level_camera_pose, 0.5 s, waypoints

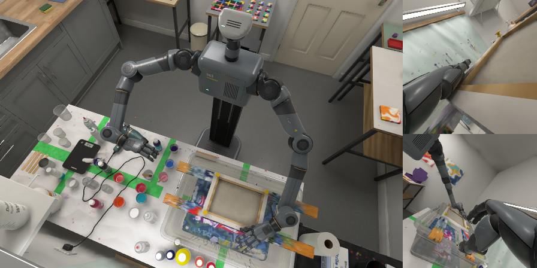R -239 998 400, 58 77 -27, 70 -63 -33, 55, tips 17 11 124, 27 82 125, 6 83 125, -16 82 121. L 252 1174 33, -40 88 -24, 77 47 43, 29, tips 60 -103 73, 33 -143 97, 6 -153 101, -22 -144 97. Base. Camera 1365, 1 89 46, 100 -1 0
R440750350558577473570437467055t500500500i500500500m500500500r500500500 L563793258460588476577547543029t500500500i500500500m500500500r500500500 B500500500

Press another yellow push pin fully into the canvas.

R440750349558577474570437467055t500499500 L563797259459588476577547543028t496499501r500500499
